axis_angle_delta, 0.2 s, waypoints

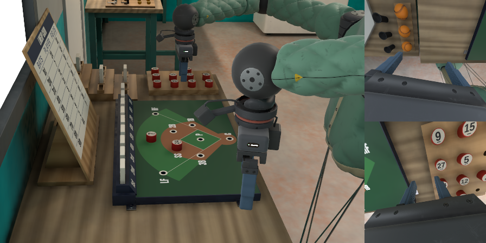R 640 -280 906, 0 1 -100, 24 -97 -1, 46. L 419 592 1062, 0 0 -100, 0 -100 0, 110. Base. Camera 457 1313 1538, 10 -89 -45, -99 -13 4

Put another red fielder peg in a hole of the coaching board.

right position: -0.6 -5.1 0.0; rotation: -0.93 0.36 -0.03 0.2
left position: 0.0 0.0 0.0; rotation: 0.95 0.30 -0.03 0.1
base: 0.0 0.0 0.0
